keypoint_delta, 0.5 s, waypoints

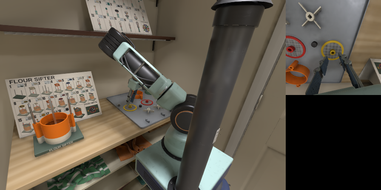R -68 438 874, -24 96 13, -49 0 -87, 43. Base. Camera 499, 2 40 92, 100 -6 0

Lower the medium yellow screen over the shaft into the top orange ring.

R500528500 B500500500
